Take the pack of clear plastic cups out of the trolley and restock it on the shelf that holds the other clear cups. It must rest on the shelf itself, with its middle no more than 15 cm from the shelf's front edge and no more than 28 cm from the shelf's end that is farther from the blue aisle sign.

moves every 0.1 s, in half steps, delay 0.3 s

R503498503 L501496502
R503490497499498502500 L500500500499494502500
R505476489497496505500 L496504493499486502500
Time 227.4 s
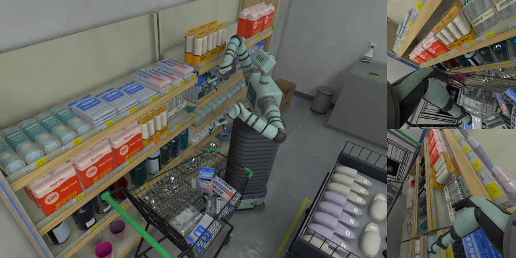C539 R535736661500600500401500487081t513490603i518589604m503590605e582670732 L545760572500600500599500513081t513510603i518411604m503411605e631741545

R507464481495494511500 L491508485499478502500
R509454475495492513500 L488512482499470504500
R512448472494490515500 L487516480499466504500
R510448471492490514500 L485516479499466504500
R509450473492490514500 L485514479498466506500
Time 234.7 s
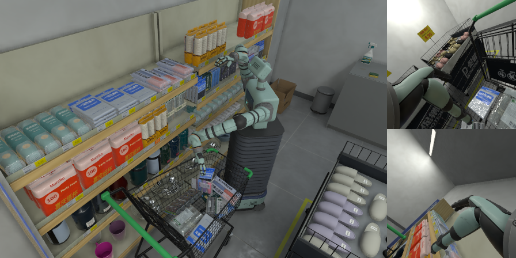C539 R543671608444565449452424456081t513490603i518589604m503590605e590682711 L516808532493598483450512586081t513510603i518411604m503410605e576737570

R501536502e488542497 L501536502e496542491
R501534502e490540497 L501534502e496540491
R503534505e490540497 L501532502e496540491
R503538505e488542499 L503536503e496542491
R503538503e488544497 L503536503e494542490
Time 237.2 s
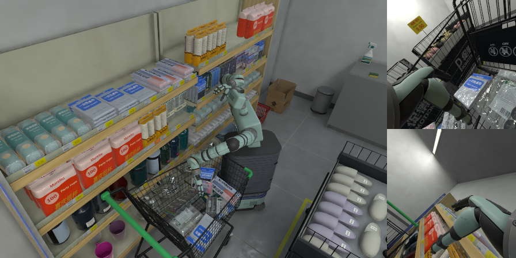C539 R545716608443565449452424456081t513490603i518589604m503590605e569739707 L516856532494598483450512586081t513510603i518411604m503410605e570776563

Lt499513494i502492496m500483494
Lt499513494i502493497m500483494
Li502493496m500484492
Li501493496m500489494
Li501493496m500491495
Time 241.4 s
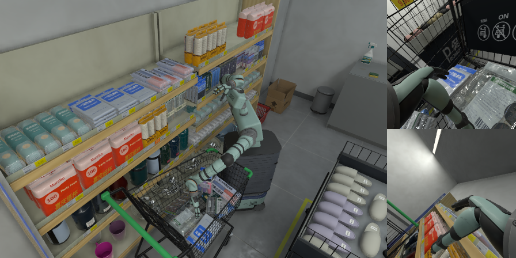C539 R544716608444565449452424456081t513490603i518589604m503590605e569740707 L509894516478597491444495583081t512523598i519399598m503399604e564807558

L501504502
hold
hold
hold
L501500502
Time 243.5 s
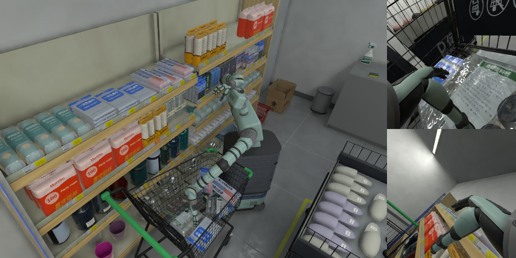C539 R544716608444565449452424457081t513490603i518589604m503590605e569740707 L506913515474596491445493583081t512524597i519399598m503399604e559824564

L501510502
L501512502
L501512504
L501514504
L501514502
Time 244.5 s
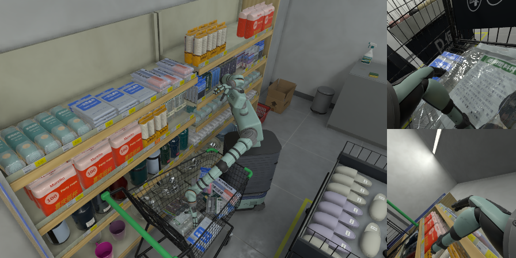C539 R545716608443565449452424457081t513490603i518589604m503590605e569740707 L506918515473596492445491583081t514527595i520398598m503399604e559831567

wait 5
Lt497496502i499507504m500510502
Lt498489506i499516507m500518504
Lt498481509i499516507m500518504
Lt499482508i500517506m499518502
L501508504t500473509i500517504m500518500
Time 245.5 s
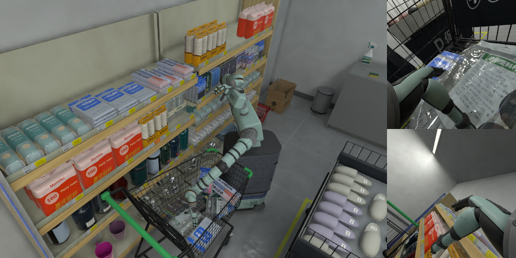C539 R545716608443565449452424457081t513490603i518589604m503590605e569740706 L506919515473596493445491583081t515527595i519399599m503401604e559833567

Lt500468510i500517503m500518499
Li500518502m500517499
Lt500471508i500518501m500515499
Lt500471507i500518500m500515498
Lt500470507i500517500m500515498
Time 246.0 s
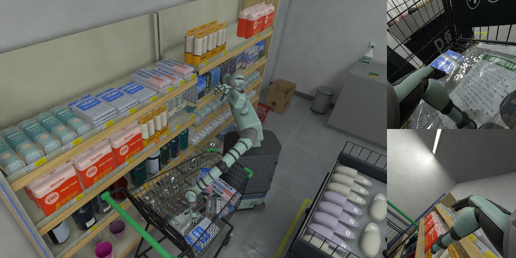C539 R545716608443565449452424457081t513490603i518589604m503590605e569740706 L506919515473596493445491583081t516521599i518419606m503424607e559833568

Lt500469506i500516499m500515498
Li500515499
hold
Lt500469505i500513498
hold
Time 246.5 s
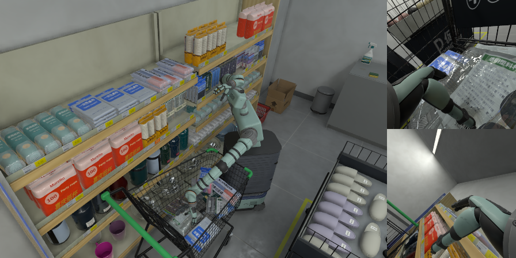C539 R545716608443565449452424457081t513490603i518589604m503590605e569740706 L506919515473596493445490583073t516517601i518431607m504433608e559833568

Lt501469505
Lt497484505i500514498m499509497
L503508505493498494500t498470505i500522495m499513495
L502508507492498492500t499455505i500530491m500517493
L502508509492500492500t499450505i500529490m500517494
L502510509492500492500t500452503
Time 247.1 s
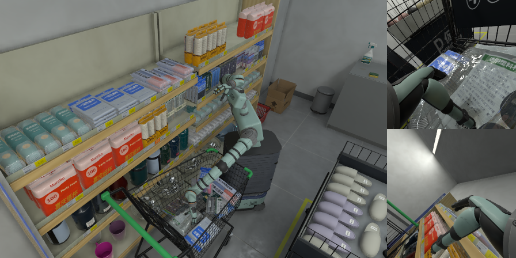C539 R545716608443565449452424457081t513490603i518589604m503590605e569740706 L506919515473596493445491583071t515520600i517435607m504437607e559833567

L502512507490498489500m499511496
L502512507490498489500
L504512507490500491500t500455501i496519492
L504514507490500491500
L504514507490500489500
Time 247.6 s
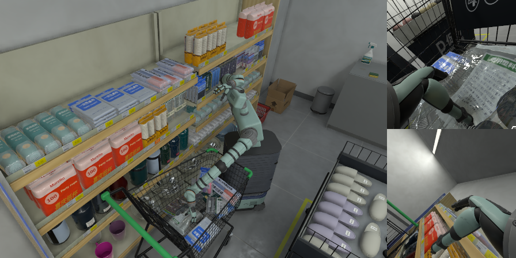C539 R545716609443564449452424457081t513490603i518589604m503590605e569740706 L505919515477597489444496583055t514512603i521446605m504444605e557835570

L504514507490500489500i500520492
L506514508
hold
hold
hold
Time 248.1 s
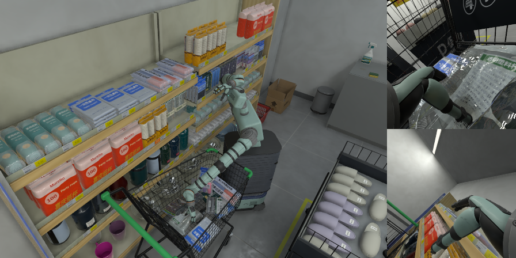C539 R545716609443564449452424457081t513490603i518589604m503590605e569740706 L505919515480597486445501583054t513511603i517445605m504444605e556840575

hold
hold
hold
hold
hold
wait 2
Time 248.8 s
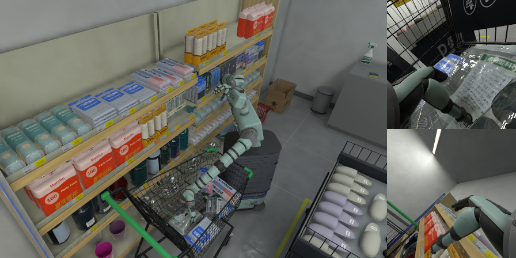C539 R545716609443564449452424457081t513490603i518589604m503590605e568740706 L505919515480597486445501583053t513511603i518446605m504444605e556840575

hold
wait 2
L508514508
L508510508495498495500
L509506506
L509502504497500495500
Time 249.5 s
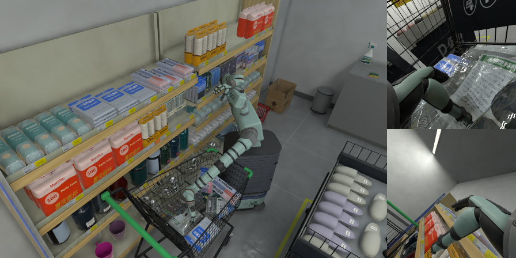C539 R545716609443564449452424457081t513490603i518589604m503590605e568740706 L505918515480597486445501583051t514510603i519448604m504444605e556840575

L509500504497500497500m500511496
L510498503
L511494499
L513490497497500497500t501460499e495488497
L514488493499498498500
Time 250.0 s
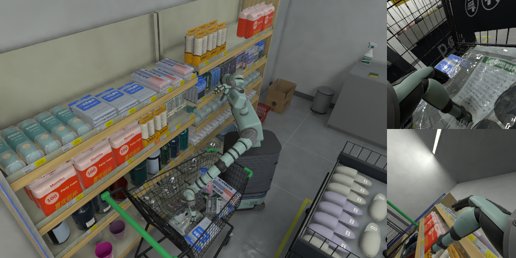C539 R545716608443565449452424457081t513490603i518589604m503590605e569740706 L505917515479597486445500583049t514508604i519449604m504444605e557833570

L518484488499498498500t501461498
L520480489t501464497
L522476485499500498500t501465497i498515493m500510496
L522470485i498516493
L520466487t501471495i499517493m500510496
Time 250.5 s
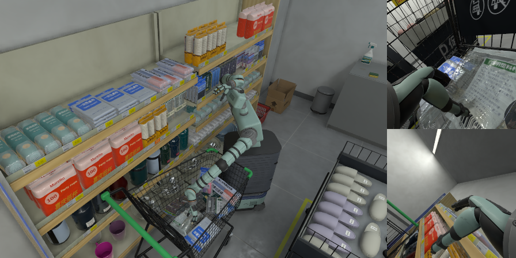C539 R544716608444565449452424457081t513490603i518589604m503590605e569740706 L508913513479597487444499583040t513500605i519450604m504446605e558826566

L520456487t504468490i500523493m501519495
L521448491t503473492i499523493m501518496
L518440496t501486495i498516495m502513498
L515432500t501496499i499505499m502509499
L512424503t501497500i500501501m500505500
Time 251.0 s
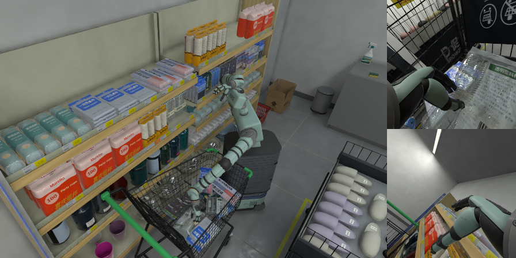C539 R544716608443565449452424457081t513490603i518589604m503590605e569740707 L513905508479597487444500583012t513480605i518457603m503454603e563817559

L511424507t501497500i500498501m499503500e521452489
L511430507t500497500i500497502e519458492
L507438506t500498500m500502499e516468496
L505456505t500495501i502482504m500483503
L503470503t500498500i502481503m500485501
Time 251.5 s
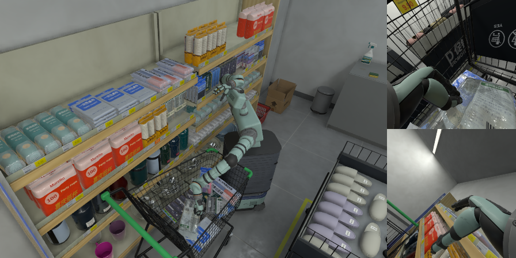C539 R544716608443565449452424457081t513490603i518589604m503590605e569740707 L516887508479597486445500583000t513478604i517469601m504462605e571802554

L503486503500500500500i500484502
Lt500501500m500493499
hold
Li500499500m500497500
hold
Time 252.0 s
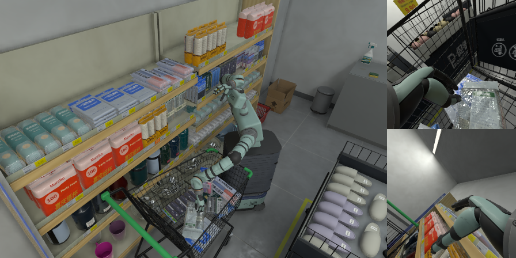C539 R545716608443565449452424457081t513490603i518589604m503590605e569739707 L517877509479597486444500583010t513474604i518452605m504452606e575796553

hold
hold
hold
hold
hold
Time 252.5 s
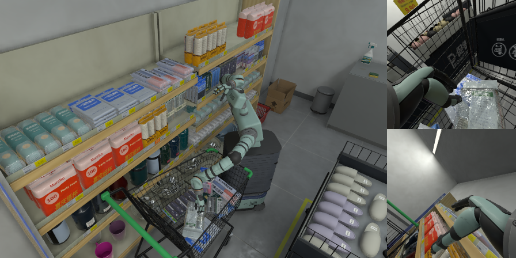C539 R544716608444565449452424456081t513490603i518589604m503590605e569739707 L517877509479597486444500583016t513475605i518447605m504446605e575796553

hold
hold
hold
L506496502505494505500t500501500i500498500m500499500
L513498499510488511500t500507500i500493500m500493500
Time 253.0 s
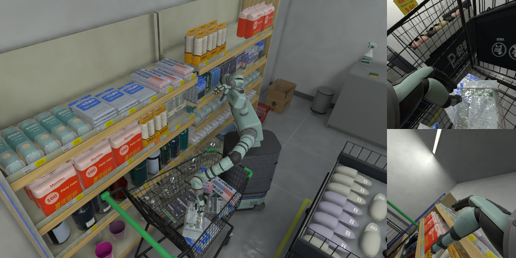C539 R544716608444565449452424456081t513490603i518589604m503590605e569739707 L517877509479597486444500583016t513475605i518447605m504446605e575796553

L517500498514484516500t500512500i500488500m500488500
L519502499518482519500t500516500i500484500m500484500
L519502497517480521500t500518500i500483500m500483500
L519502497517478521500t500518500i500482500m500482500
L521502497520478520500t500518499i500483499m500482500
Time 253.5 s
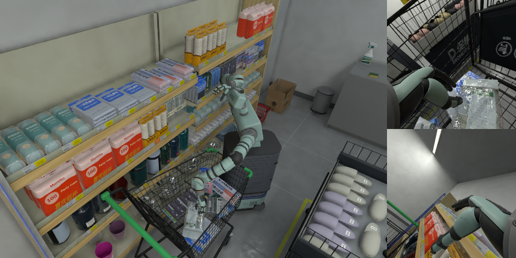C539 R544716608444565449452424456081t513490603i518589604m503590605e569739707 L519878509473596491439490578028t513481605i518440605m504440605e578795551

L521502499520480520500t500513498i500488499m500487500
L521502497517480521500
L519502499517478521500i500498499
L519504499520478520500
L521504499520480520500
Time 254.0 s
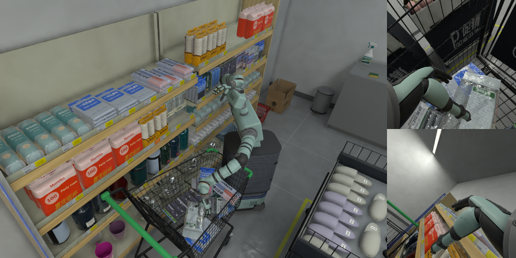C539 R544716608444565449452424456081t513490603i518589604m503590605e569739707 L523880508456590500429465561081t512508604i518413605m503413606e586795548

L521504499518480519500
L519506499518480519500
L513522499511488513500
L504538501503496505500
L499548504
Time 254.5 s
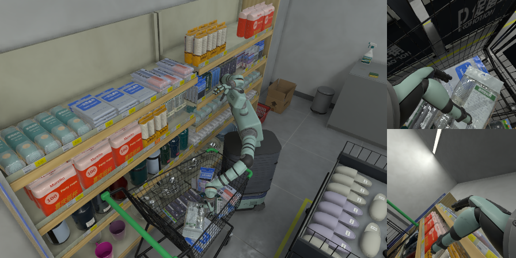C539 R544716608444565449452424456081t513490603i518589604m503590605e569739707 L528882507439579504428442538081t513510603i518414605m503411606e594795546

L499548502
L501548502500498500500
L501546502
L501544502
L499540504
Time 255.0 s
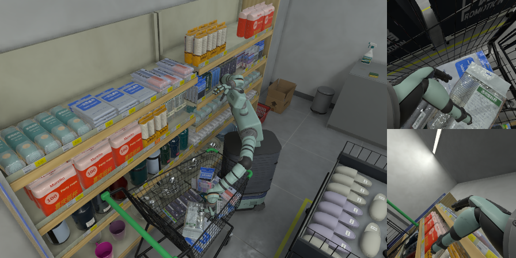C539 R544717608444565449452424456081t513490603i518589604m503590605e568739707 L528893506434575504429436531081t513510603i518414605m503411606e591800546

L499532504
L499522504
L489508510498500499500e477512508
L479498517498502499500e472504511
L466494526e472508511
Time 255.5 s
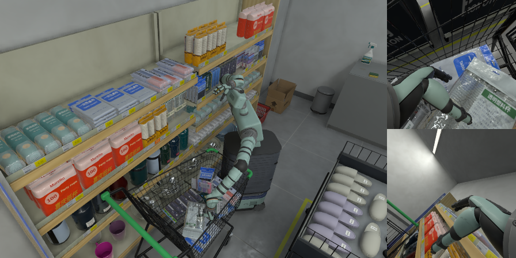C539 R544716608444565449452424456081t513490603i518589604m503590605e569739707 L528905507434575504429436530081t513510603i518414605m503411606e585809547

L461494531500504500500e472510513
L460496535500506500500
L458494534i500497499
L460496533500504500500i500496499
L467496531500504500500
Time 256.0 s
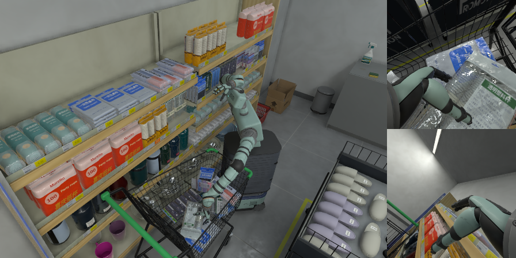C539 R544716608444565449452424457081t513490603i518589604m503590605e569739707 L521907511435576505429437532081t513510603i518414605m503411606e580810549

L474494526
L480494520499502502500i500501500
L491496510
L498496506500502500500
hold
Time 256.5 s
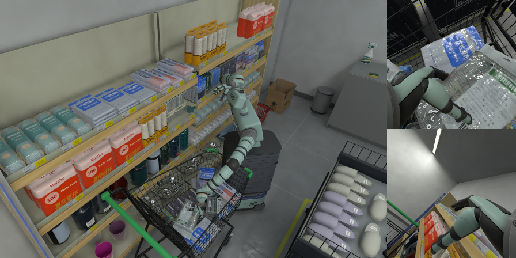C539 R544717608444565449452424456081t513490603i518589604m503590605e569739707 L511907519435576507430437534081t513510603i518410604m504410605e573811552

hold
hold
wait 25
L501494504501502504500
L498494508502502509500
L495494511503504511500
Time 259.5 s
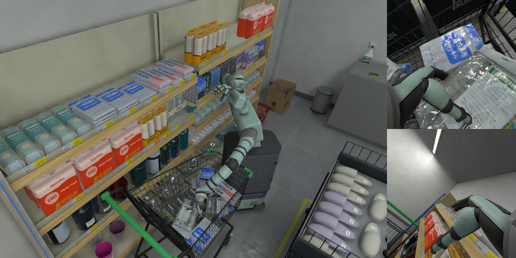C539 R544716608444565449452424456081t513490603i518589604m503590605e569739707 L509907521435575508431437535081t512510603i518411604m504410605e572811553

L493494513505506514500
L491494512506506516500
L490494514506506516500
L487492517504506516500
L482494520505506514500
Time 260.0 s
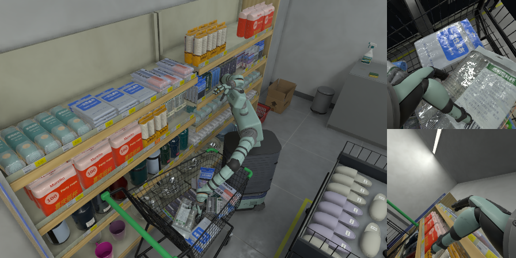C539 R544716608444565449452424456081t513490603i518589604m503590605e569739707 L507906523428569513439429535081t512510603i518411604m504410606e575811551

L477494523505508514500
L477496523505506514500
L483496518503504511500i500501500
L488496513502504507500
L494494509
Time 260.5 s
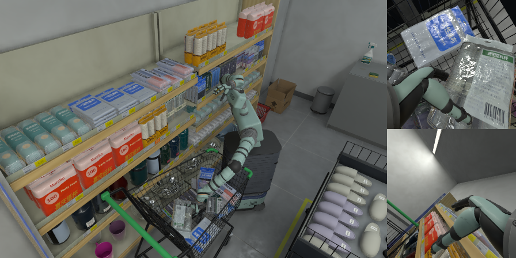C539 R544716608444565449452424456081t513490603i518589604m503590605e569739707 L502906527422559520450421535081t513510603i518410604m504410606e577813550

Li500500501
hold
hold
Li500502500
hold
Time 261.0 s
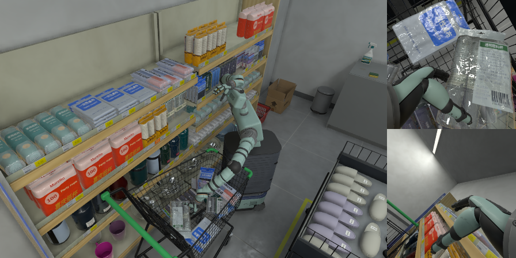C539 R544716608444565449452424456081t513490603i518589604m503590605e569739707 L499906529419554523455418535081t513510603i518410604m504410606e577815550

hold
L501494504
Li500502501
Li500504501
Li500506502
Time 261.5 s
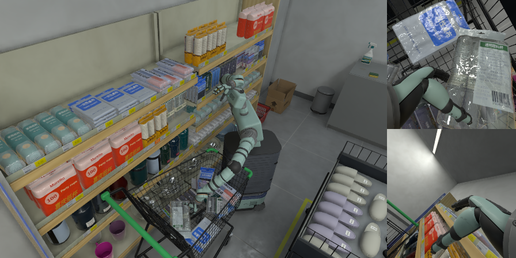C539 R544716608444565449452424456081t513490603i518589604m503590605e569739707 L499906529419554523455418535081t513510603i518411604m504410606e577815550

Li500506502
Li500505501
Li500502500
hold
hold
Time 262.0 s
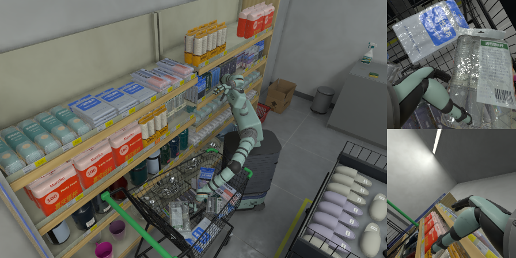C539 R544716608444565449452424456081t513490603i518589604m503590605e569739707 L499905530419554523455418535081t513510603i518417606m504410606e577815550

Li500499500
Li500495500
Li500494499
Li500495499
hold
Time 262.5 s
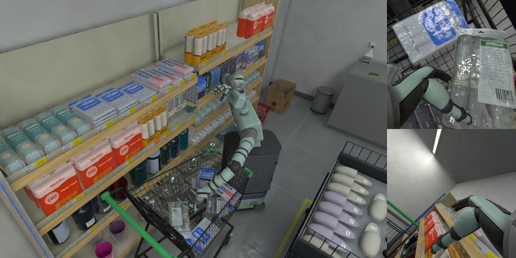C539 R544716608444565449452424456081t513490603i518589604m503590605e569739707 L499905530419554523455418535081t513510603i518417605m504410606e577815550

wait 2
Lt500504499
Lt499512495
Lt499514494
Lt499510495
hold
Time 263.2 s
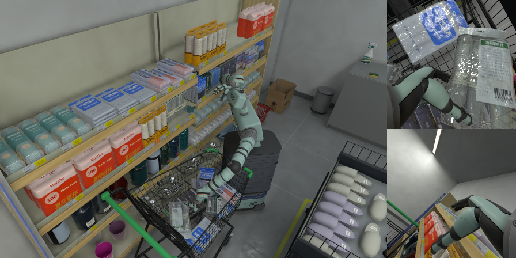C539 R544716608444565449452424456081t513490603i518589604m503590605e569739707 L499905530419554523455418535081t513512603i518411604m504410606e577815550

hold
hold
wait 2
L504496501503494505500
L508496500504486509500
L513494499505480512500
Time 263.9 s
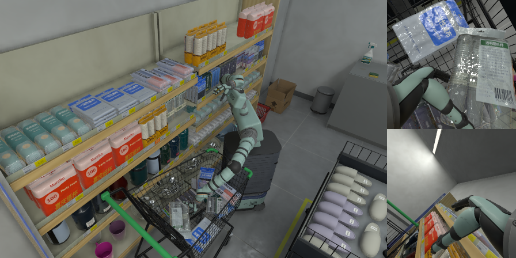C539 R544716608444565449452424456081t513490603i518589604m503590605e569739707 L499905530419554523455418535081t512523597i518411604m504410606e577815550

L513492499507474514500
L512494501507472514500
L513494499507474514500
L512494501507474514500
L514496502507472514500
